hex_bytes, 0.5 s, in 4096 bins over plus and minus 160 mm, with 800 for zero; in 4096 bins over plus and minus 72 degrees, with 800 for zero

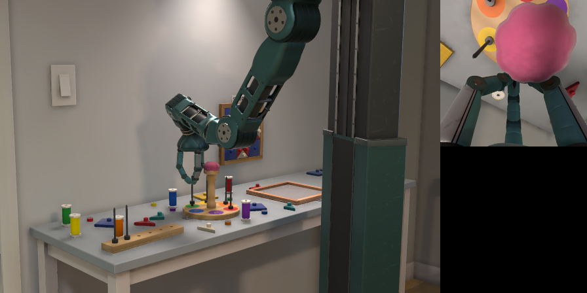R -85 378 1831, -2 100 -1, -60 -2 -80, 0, tips 0 -7 151, 8 4 152, -8 4 152. Base. Camera 481, 0 15 99, 100 -1 0

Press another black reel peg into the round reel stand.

8077FE82E800800800FFF8007CC81E83E83782A7B882982D800800800
